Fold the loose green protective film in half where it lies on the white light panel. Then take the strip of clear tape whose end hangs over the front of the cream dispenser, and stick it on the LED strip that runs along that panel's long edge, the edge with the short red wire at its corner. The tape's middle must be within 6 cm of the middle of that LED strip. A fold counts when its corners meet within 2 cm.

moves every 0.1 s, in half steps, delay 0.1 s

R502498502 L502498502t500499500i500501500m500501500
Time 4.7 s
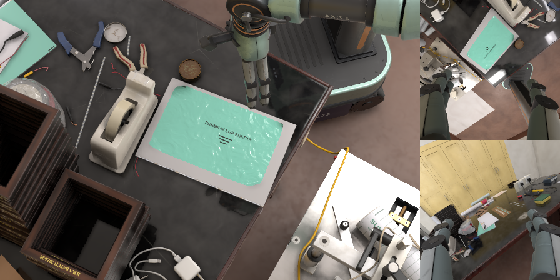C570 R437792543423507436444541572126t500425646i512574647m488574647e555761599 L514779387500600500475500597126t500575645i512426647m488426647e590700373

L501502504500506502500t500491500i500509500m500509500
L497506506499514504500t500488500i500512500m500512500
L495512509499524506500t500489500i500511500m500511500
L492518513501532508500t500492500i500511500m500511500
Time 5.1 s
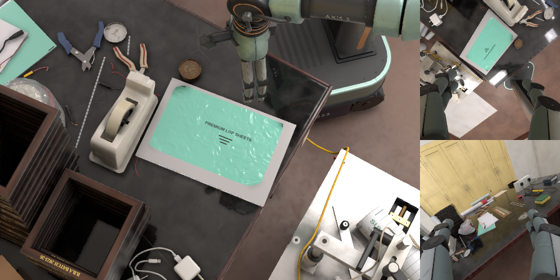C570 R437792543423507436444541572126t500425646i512574647m488574647e555761599 L513780388498600500482500598112t500565646i512436647m488436647e590702374

L492522515500536510500t500493500i500511500m500511500
L492524515500538510500t500494500i500511500m500511500
L492522515498538510500t500494500i500511500m500511500
L490522515498538510500t500494500i500511500m500511500
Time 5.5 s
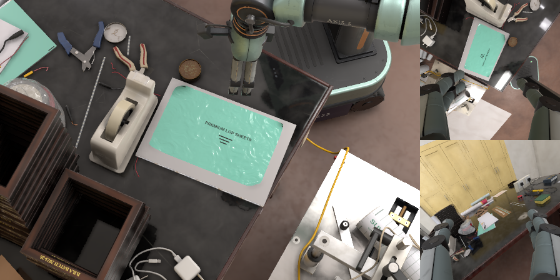C570 R437792543423507436444541572126t500425646i512574647m488574647e555761600 L511785391492600502508499600090t500556646i512449647m488449647e593711376

L489524517497538510500t500493500i500511500m500511500
L490524515497538510500t500492500i500511500m500511500
L490524515496536512500t500491500i500512500m500512500
L489524517494536511500t500491500i500512500m500512500
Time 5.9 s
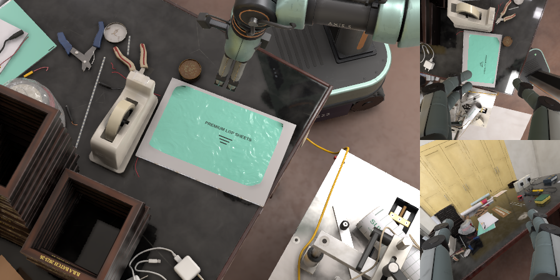C570 R437792543423507436444541572126t500425646i512574647m488574647e555761599 L508790393486599503536502593069t500548646i512462647m488462647e595722381

L489524517494536511500t500491500i500512500m500512500
L489524517495538509500t500490500i500513500m500513500
L489526517493538509500t500488500i500506500m500506500
L487526516492536511500t500488500i500506500m500506500
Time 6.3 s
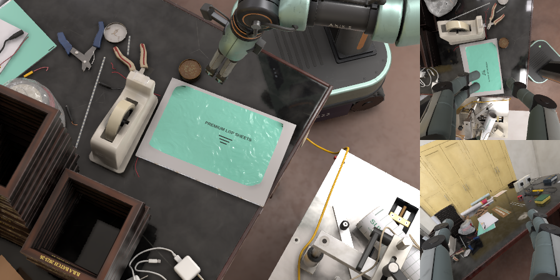C570 R437792543423507436444541572126t500425646i512574647m488574647e555761599 L506796397479598504559509580043t500537646i512477647m488477647e597731386

L487526516490536511500t500487500
L489526517491536509500t500496499i500505499m500505499
L487526518491536509500t500486495i500512496m500512496
L487528518489536508500t500495499i500503499m500503499
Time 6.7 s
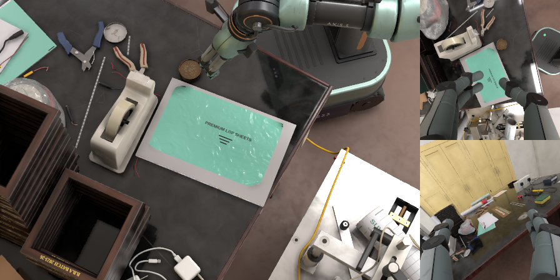C570 R437792543423507436444541572126t500425646i512574647m488574647e555761599 L502802400474596504577519561026t500525646i512482646m488482646e597741394

L487528518487536508500t500488497i500507498m500507498
L487526516487536508500t500502502i500494502m500494502
L487526516487536508500
L487528516487536506500
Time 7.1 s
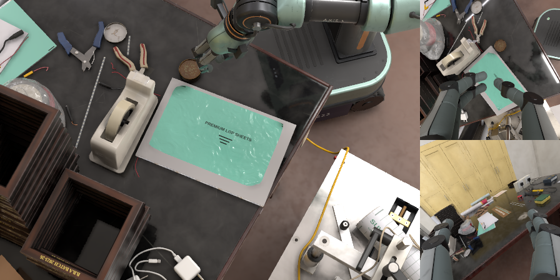C570 R437792543423507436444541572126t500425646i512574647m488574647e555761599 L499808403469595503589528537014t500517644i512485646m488485646e597749404

L487528518485536506500
L487528518485536506500
L487528518483536503500
L487526516484536502500
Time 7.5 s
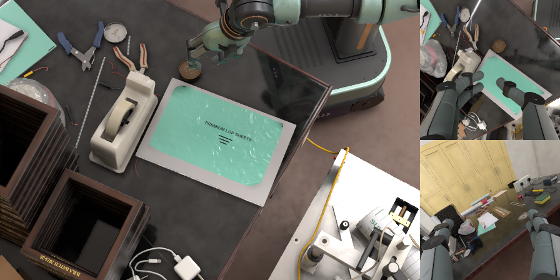C570 R437792543423507436444541572126t500425646i512574647m488574647e555761599 L496814407466594501594534510022t500520645i512481647m488481647e595756413

L487526516484536502500
L487526516484536502500
L489526517484536502500
L489526517484534500500
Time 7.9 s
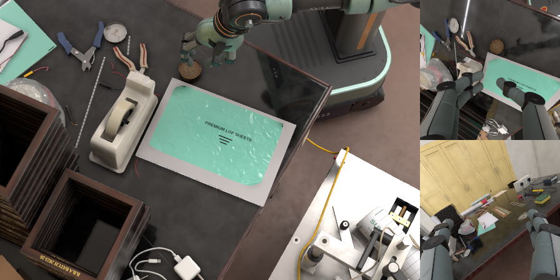C570 R437792543423507436444541572126t500425646i512574647m488574647e555761599 L493820410465594499592534481022t500520645i512481647m488481647e592762422

L488526514482534497500
L486524514482536497500
L488524512482536497500
L491526509483534495500
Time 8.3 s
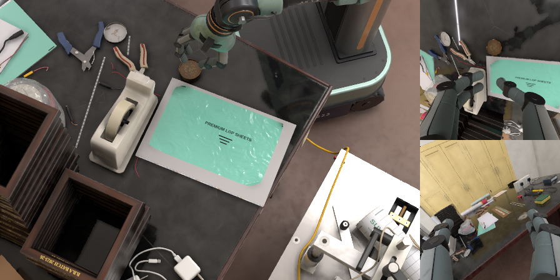C570 R437792543423507436444541572126t500425646i512574647m488574647e555761599 L490826413466594497584528454022t500520645i512481647m488481647e588765430

L493526503483534493500
L494526499483534493500
L494526497483534491500
L494526497483532491500
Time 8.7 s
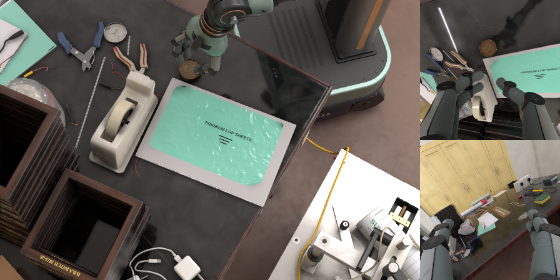C570 R437792543423507436444541572126t500425646i512574647m488574647e555761599 L488832413469595493571518432022t500520645i512481647m488481647e583767436

L494526497483534491500
L494524499485532492500
L496520497487528490500
L498514498491520493500
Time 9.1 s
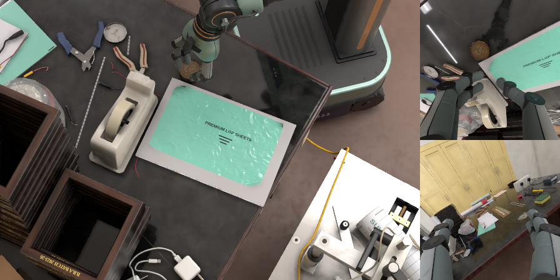C570 R437792543423507436444541572126t500425646i512574647m488574647e555761599 L486838413474596489553504415022t500520645i512481647m488481647e578768439

L498508500494512497500
hold
hold
L502498498500500500500
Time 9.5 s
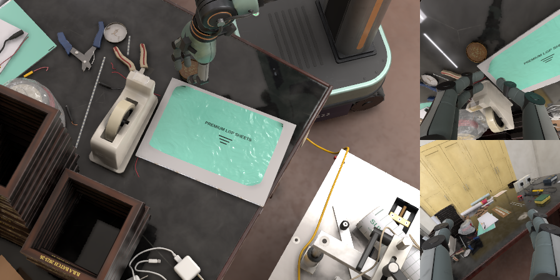C570 R437792543423507436444541572126t500425646i512574647m488574647e555761600 L486839412475596487546500411022t500520645i512481647m488481647e576768440

hold
L502504498
L496520497
L491538493
L485548490
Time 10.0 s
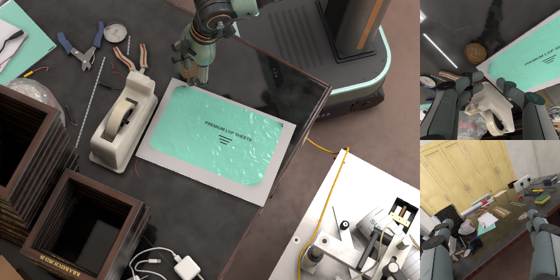C570 R437792543423507436444541572126t500425646i512574647m488574647e555761600 L485842412476596487546500411022t500520645i512481647m488481647e575768440

L487550492
L491540495
L495530495
L496524497
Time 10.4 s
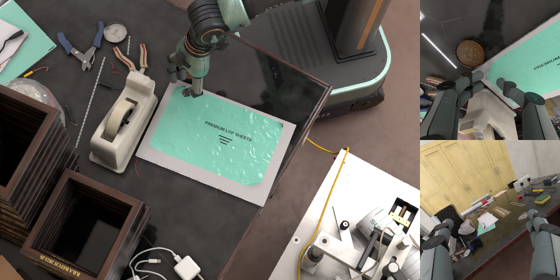C570 R437792543423507436444541572126t500425646i512574647m488574647e555761600 L482853410476596487546500411022t500520645i512481647m488481647e568768439

L496518497
hold
L500502500
Lt500499500i500501500m500501500
